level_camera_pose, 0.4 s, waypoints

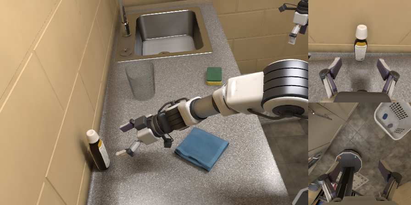R 559 705 1073, 0 100 0, 70 0 72, 96. L -184 670 534, -88 47 2, 2 0 100, 92. Camera 803, -8 69 72, 99 11 0
R640676518500600500570500572096 L454668384412547502502500600092

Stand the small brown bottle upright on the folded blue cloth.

L450669383412547502502500600089
